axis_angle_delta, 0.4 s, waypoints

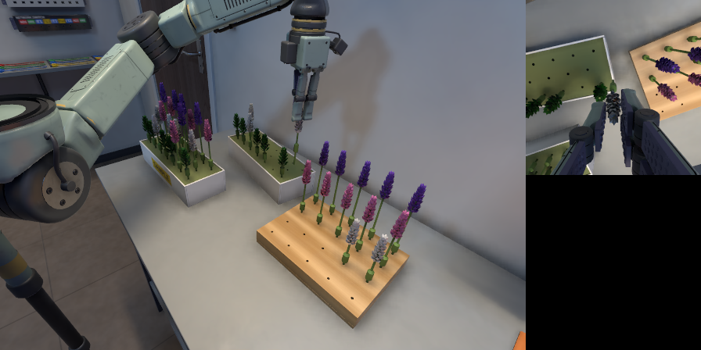R 703 -60 254, -1 -1 -100, -32 -95 1, 14. Base. Camera 297 -447 461, 51 64 -56, 79 -61 2

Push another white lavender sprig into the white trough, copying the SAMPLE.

position: 3.9 15.6 -2.0; rotation: 0.53 -0.85 0.06 0.6; gripper: 1.1
base: 0.0 0.0 0.0
